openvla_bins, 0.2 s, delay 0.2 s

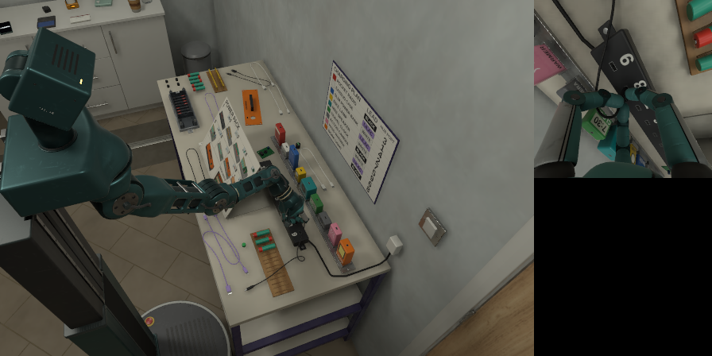R 113 158 1479, 23 59 78, -75 -40 52, 3, tips 0 -8 137, 11 6 152, -7 4 136. Base. Camera 1298, 1 -64 -77

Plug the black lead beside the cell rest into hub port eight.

128 128 129 128 128 128 41 128 123 128 131 130 127 124 130 128 128 128 128
